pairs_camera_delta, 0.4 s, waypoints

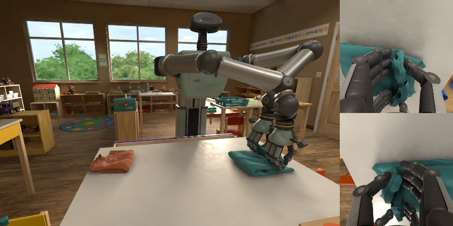R 445 197 662, 9 96 25, -98 13 -16, 19, tips 0 -19 145, 23 17 146, 0 18 147, -23 17 147. L 419 171 782, -13 97 21, 97 9 21, 20, tips 0 20 145, 23 -17 146, 0 -17 146, -23 -17 146. Base. Camera 1167, 0 -97 -23

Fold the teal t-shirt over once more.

R: position x=+3 y=-1 z=+0 rotation rx=+0.3 ry=+0.2 rz=-1.0 grip=+12 thumb thumb_x=+0 thumb_y=-6 thumb_z=+0 index index_x=+0 index_y=+7 index_z=+0 middle middle_x=+0 middle_y=+6 middle_z=+0 ring ring_x=+0 ring_y=+7 ring_z=+0 | L: position x=+4 y=-2 z=+1 rotation rx=+0.1 ry=+0.5 rz=-2.0 grip=+11 thumb thumb_x=+0 thumb_y=+5 thumb_z=+0 index index_x=+0 index_y=-6 index_z=+0 middle middle_x=+0 middle_y=-6 middle_z=+0 ring ring_x=+0 ring_y=-7 ring_z=+0 | base forward=+0 left=+0 turn_left=+0.0
